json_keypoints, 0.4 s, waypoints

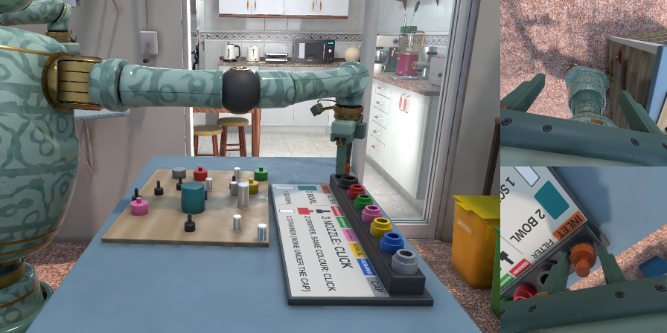R 389 -741 74, 1 0 -100, 99 -12 1, 43. L 440 130 231, 0 0 -100, 0 -100 0, 110. Base. Camera -651 -842 384, 91 30 -30, 32 -95 1
{"right": {"points": [388.0, -741.1, 193.5, 357.8, -736.9, 73.3, 420.3, -744.4, 73.8]}, "left": {"points": [440.5, 129.9, 350.8, 440.3, 65.0, 230.8, 440.3, 195.0, 230.9]}, "base": [0.0, 0.0, 0.000]}

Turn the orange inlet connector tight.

{"right": {"points": [388.2, -741.0, 193.5, 365.6, -738.9, 73.4, 412.5, -741.5, 73.7]}, "left": {"points": [440.1, 130.1, 350.9, 440.1, 65.2, 230.9, 440.0, 195.2, 230.9]}}
